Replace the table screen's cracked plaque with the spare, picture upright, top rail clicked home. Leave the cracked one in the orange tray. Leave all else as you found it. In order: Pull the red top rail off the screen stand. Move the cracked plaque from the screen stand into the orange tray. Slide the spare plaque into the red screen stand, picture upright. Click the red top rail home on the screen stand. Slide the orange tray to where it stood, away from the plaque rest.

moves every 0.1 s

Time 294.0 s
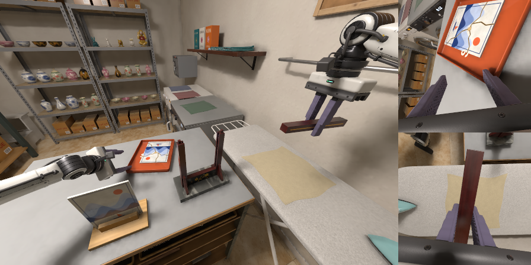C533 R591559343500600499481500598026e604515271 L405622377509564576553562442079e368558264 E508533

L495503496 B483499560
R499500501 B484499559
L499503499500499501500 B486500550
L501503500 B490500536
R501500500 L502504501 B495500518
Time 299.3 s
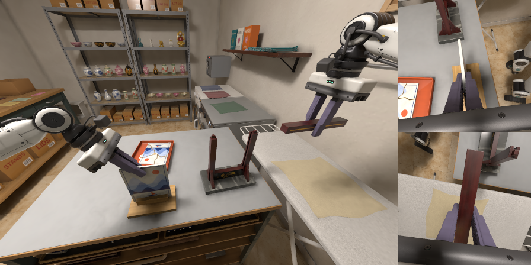C532 R592559343500600500481500598026e603515273 L452590329556582509516500401005e368551265 E508533

L500474500
L500473500
L500476500
L500482500
L500490500
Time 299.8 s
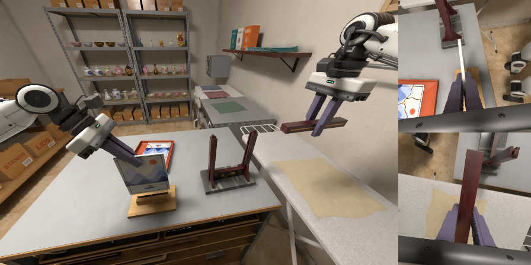C532 R592559343500600500481500598026e603515273 L452579329556582509516500401005e369550268 E508533

hold
hold
L508487499
L518474498
L525465498
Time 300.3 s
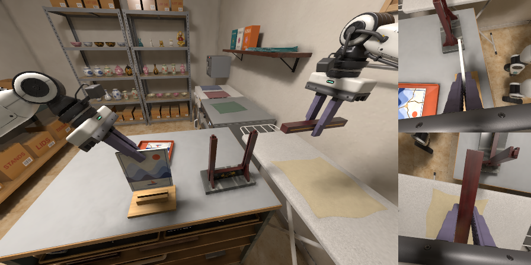C532 R592559343500600500481500598026e603515273 L457571328556582509516500401005e372550273 E508533

L529462498
L531461499500499499500
L531461500
L532462501
L533462502
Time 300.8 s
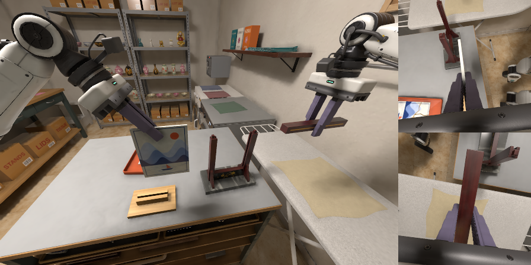C532 R592559343500600500481500598026e603515273 L474550328556583509516499401005e386544291 E508533

L535464504
L536465505501499498500e530474521
L536466507e524464513
L536468509e523457508
L538471511e528462508
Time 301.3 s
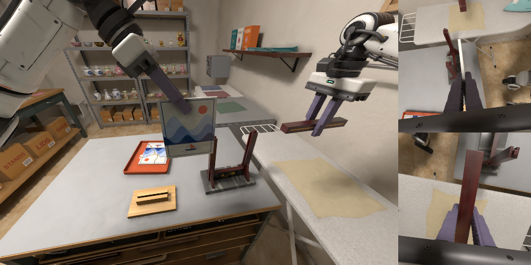C532 R592559343500600500481500598026e603515273 L494533332556582509517499401005e402527301 E508533

L540474514501499499500e536472510
L540477518e541478510
L540481520e543481508
L540486523501499499500e544483506
L540491526e545486503
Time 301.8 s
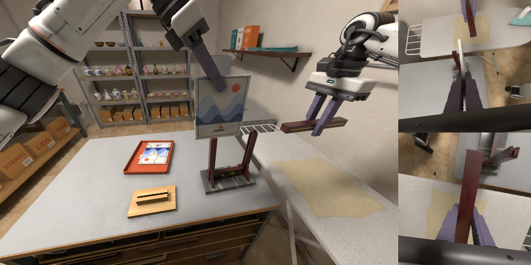C532 R592559343500600500481500598026e603515273 L517523343556582510518500402005e425514305 E508533

L539496529e547489501
L536500530501499499500e547491498
L528503525e539493496
L519503518e529496496
L509501510e515498498
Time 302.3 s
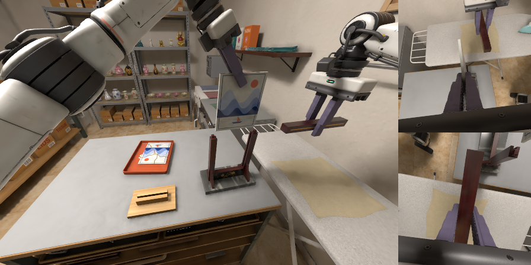C532 R592559343500600500481500598026e603515273 L532524355556582511519500402005e448509304 E508533

Le504499500
hold
hold
L500506499
L500512499
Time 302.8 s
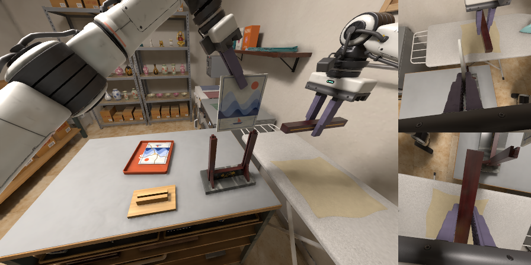C532 R592559343500600500481500598026e603515273 L533526356556582511519500402005e449510304 E508533

L499513500499499500500
L499510500
L499507499
L499506499
L499507500
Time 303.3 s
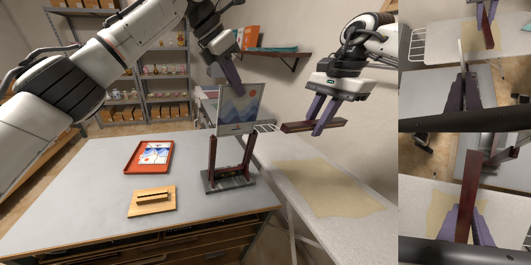C532 R592559343500600500481500598026e603515273 L533531356556582511520500402005e446514306 E508533

L500506500
L500503499
hold
hold
hold
L500513500
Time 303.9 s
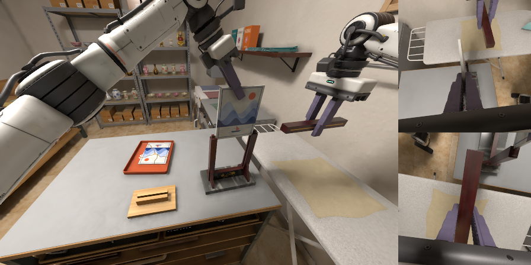C532 R592559343500600500481500598026e603515273 L533533355556582511520500402005e445516307 E508533

L500529500
L499539500e483524507
L500541500e483523505
L500543500
L500542499
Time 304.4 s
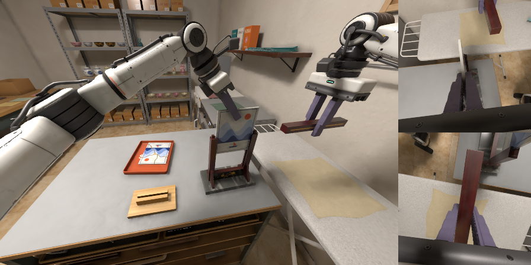C532 R592559343500600500481500598026e603515273 L533554356557582511520500402005e437528310 E508533

L500542499
L500541500
L500536500
L500530500
L500521499
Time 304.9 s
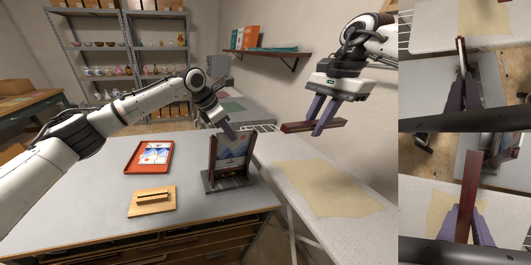C532 R592559343500600500481500598026e603515273 L533575356556582511520500402005e433541311 E508533

L500513499e498505500
L500505500e499501500
Le500500500
hold
hold
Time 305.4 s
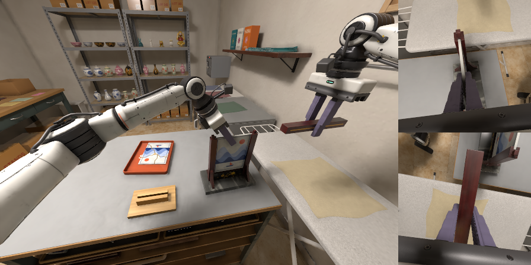C532 R592560343500600500481500598026e603515273 L533579356556582511520500402005e432543311 E508533

L500501499500500500524
hold
hold
hold
L500501500
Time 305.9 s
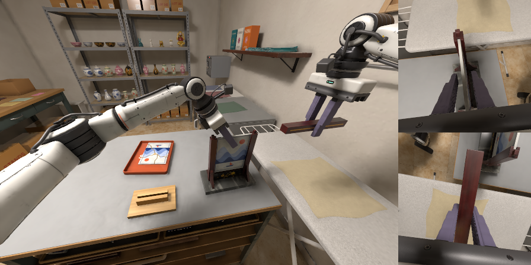C532 R592560343500600500481500598026e603515273 L533579355556582511520500402029e432543311 E508533

hold
R498499500 L499498500
R486500503 L492488499
R473501505 L483477497
R462501507 L475469495
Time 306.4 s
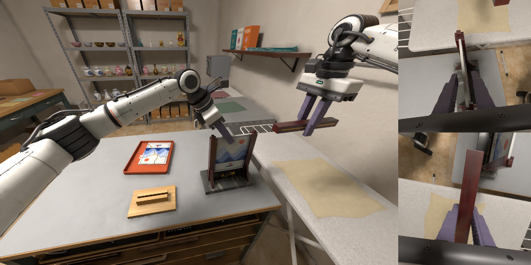C532 R584560345500600500481500598026e601515275 L528573355556582511520500402029e429541310 E508533

R455501509 L470466493
R453501509 L466467493e474484494
R454502509 L464468493e474484493
R454502509 L462471492e474488492
R454501509501500501500 L461475491e472491490
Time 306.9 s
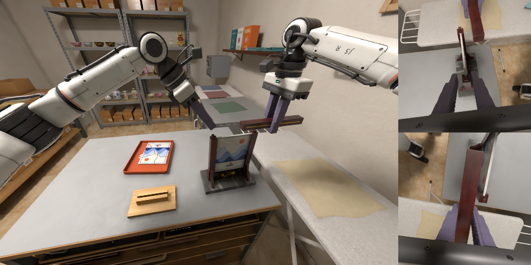C532 R558561350500600500481500598026e586514283 L508555351557582512520500402029e414533307 E508533

R454502509 L458483490
R454503509 L455490490
R455505509 L453497491
R459508509 L453504490
R472513506 L455509490
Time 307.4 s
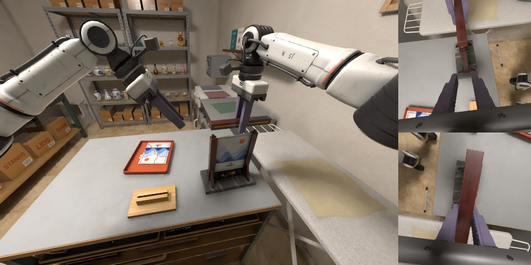C532 R535564355500600500481500598026e566515289 L483552345557581512520500402029e396535298 E508533

R486517503 L458511491
R496512501501500500500 L467511492
L477509495
L488505497
hold
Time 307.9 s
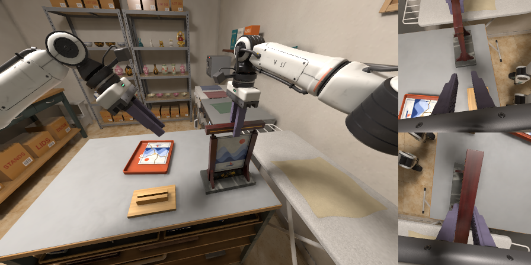C532 R533568356500600501481499598026e565517289 L469556343557582511520500402029e384539290 E508533

hold
hold
hold
R501505500
R501510500
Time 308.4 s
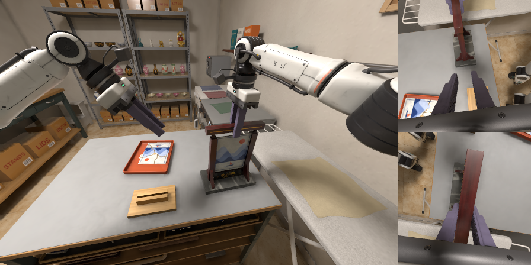C532 R533570356500600501481499598026e566518290 L469556343557582511520500402029e384539290 E508533

R501511500
R501509500
R501508500500499500500
R500507500
R500504500
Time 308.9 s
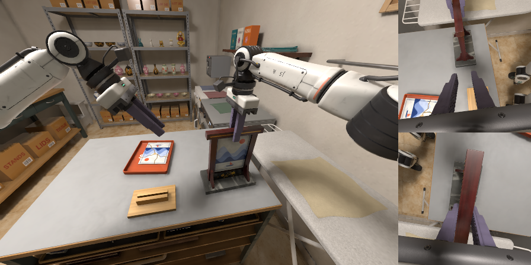C532 R533574356500600500480500598026e567520290 L469556343557582511520500402029e384539290 E508533

R500503500
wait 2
R500507500
R500510500
R500514500500500500500
R500515500 L500501501
